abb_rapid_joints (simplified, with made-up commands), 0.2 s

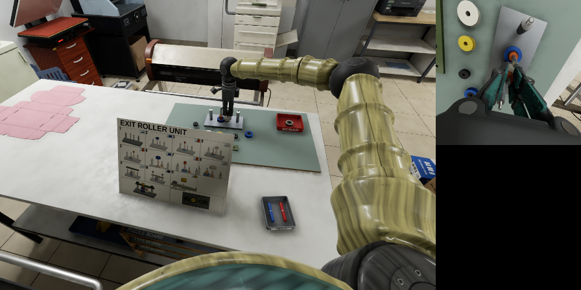R joints 95 47 68 72 99 74 -35, 888 -432 85, 0 0 -100, 85 -53 0, 13. Torso joints 815. Base. Head -24 46. Camera 124 -34 724, 64 -28 -72, -41 -91 0
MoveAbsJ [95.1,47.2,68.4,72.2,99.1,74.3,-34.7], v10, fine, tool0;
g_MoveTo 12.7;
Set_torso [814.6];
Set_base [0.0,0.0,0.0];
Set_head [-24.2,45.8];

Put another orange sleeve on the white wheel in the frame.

MoveAbsJ [94.5,47.0,68.2,72.0,98.9,73.4,-34.7], v60, fine, tool0;
g_MoveTo 0.0;
Set_head [-24.1,45.7];
